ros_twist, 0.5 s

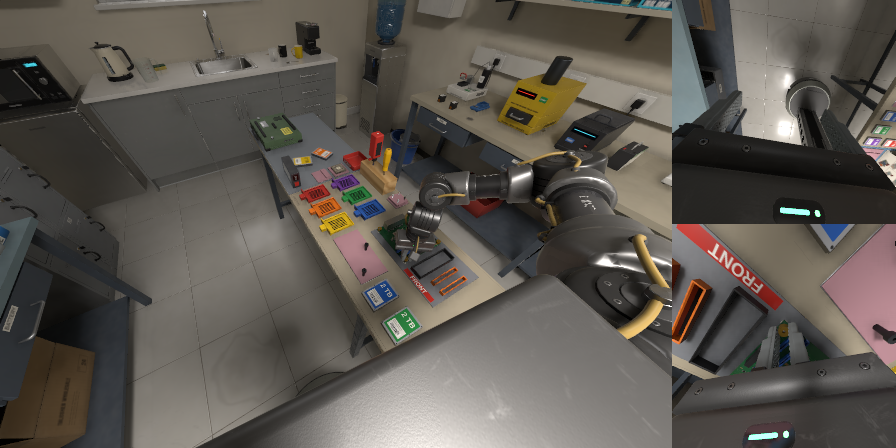R 403 -413 41, 0 0 -100, 48 87 0, 14. L 477 416 438, 0 0 -100, 0 -100 0, 110. Base. Camera 121 -30 704, 59 -25 -77, -39 -92 0

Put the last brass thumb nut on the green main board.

right_twist: {linear: {x: -0.002, y: -0.001, z: -0.002}, angular: {x: 0.00, y: 0.01, z: 1.00}}
right_gripper: {position: 0.029}
left_twist: {linear: {x: 0.000, y: 0.000, z: 0.000}, angular: {x: 0.00, y: 0.00, z: 0.00}}
left_gripper: {position: 0.110}
cmd_vel: {linear: {x: 0.000, y: 0.000}, angular: {z: 0.000}}
